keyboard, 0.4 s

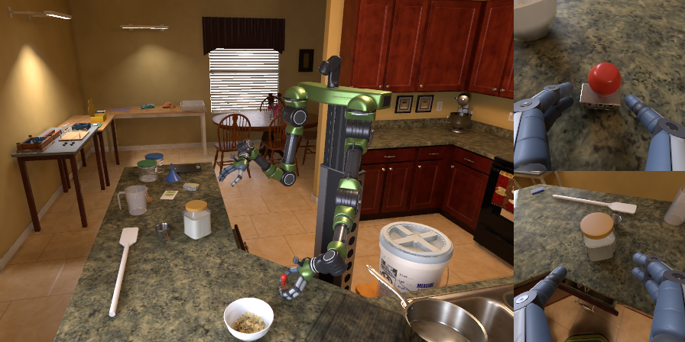R -151 695 1725, -61 64 -47, -61 0 79, 95, tips 0 -56 145, 12 55 147, -12 56 146. L 121 917 1143, -73 67 -11, -16 -1 99, 75, tips 0 46 145, 12 -45 147, -12 -45 147. Base. Camera 1859, 0 35 94, 100 -1 0

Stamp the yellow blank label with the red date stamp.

L> x15 thumb 0 -5 0 index 0 4 0 middle 0 5 0
